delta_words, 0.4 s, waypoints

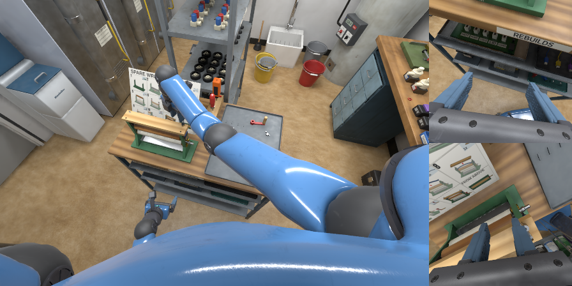R -170 641 523, 0 100 0, 81 0 -59, 40. L -237 861 202, 2 74 67, 99 7 -11, 94. Base. Camera 1748, 0 86 51, 100 0 0

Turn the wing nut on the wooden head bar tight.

R right 25 near 23 tipaway 0 L right 1
